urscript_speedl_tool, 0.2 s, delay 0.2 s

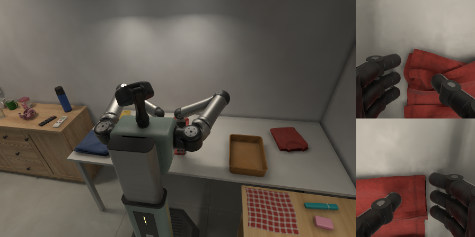R -38 1063 1093, 0 100 -1, -9 -1 -100, 34, tips 0 -26 145, 23 24 146, 0 25 146, -23 24 147. L -173 1060 1108, 1 100 0, 15 0 99, 36, tips 0 28 145, 23 -26 147, 0 -26 146, -23 -26 147. Base. Camera 1108, -4 58 81, 100 7 0

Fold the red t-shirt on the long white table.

speedl(in_tool([0.001, 0.000, 0.046, 0.00, 0.00, 0.00]), a=5) # right
rq_move(186) # right
set_thumb([0.000, 0.000, 0.000]) # right
set_index([0.000, 0.000, 0.000]) # right
set_middle([0.000, 0.000, 0.000]) # right
set_ring([0.000, 0.000, 0.000]) # right
speedl(in_tool([-0.002, 0.000, 0.053, 0.00, 0.00, 0.00]), a=5) # left
rq_move(182) # left
set_thumb([0.000, 0.000, 0.000]) # left
set_index([0.000, 0.000, 0.000]) # left
set_middle([0.000, 0.000, 0.000]) # left
set_ring([0.000, 0.000, 0.000]) # left
set_base([0.000, 0.000, 0.00])
